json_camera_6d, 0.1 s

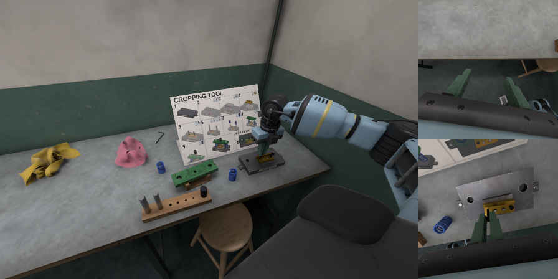R 217 52 661, 0 78 63, 95 -21 25, 8. L -469 283 285, -5 40 92, 99 -6 8, 68. Base. Head -32 39. Camera 546, 0 -78 -63
{"right": {"position": [0.217, 0.052, 0.661], "rotation": [-0.327, -0.595, 0.734, 0.945, -0.208, 0.252], "gripper": 0.008}, "left": {"position": [-0.469, 0.283, 0.285], "rotation": [-0.090, -0.916, 0.392, 0.995, -0.063, 0.080], "gripper": 0.068}, "base": [0.000, 0.000, 0.000], "head": [-0.558, 0.682]}

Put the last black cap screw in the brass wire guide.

{"right": {"position": [0.217, 0.056, 0.664], "rotation": [-0.327, -0.595, 0.734, 0.945, -0.208, 0.252], "gripper": 0.000}, "left": {"position": [-0.469, 0.283, 0.285], "rotation": [-0.090, -0.916, 0.391, 0.995, -0.063, 0.080], "gripper": 0.068}, "base": [0.000, 0.000, 0.000], "head": [-0.557, 0.682]}
